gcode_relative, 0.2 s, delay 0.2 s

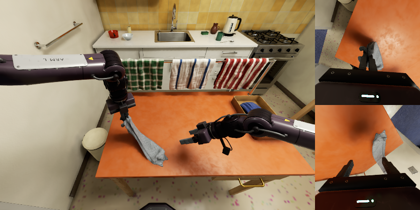R 434 -144 977, 21 64 -74, -70 63 34, 88. L 509 155 1034, 0 0 -100, 46 -89 -1, 6. Base. Head 0 46. Camera 136 -1 1505, 69 0 -72, 0 -100 0

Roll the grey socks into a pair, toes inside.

T1 G91 G1 X3.3 Y0.6 Z1.2 A4.7 B3.8 C-4.8 S91.7
T2 G91 G1 X2.7 Y-8.0 Z17.9 A0.0 B0.0 C3.8 S0.0
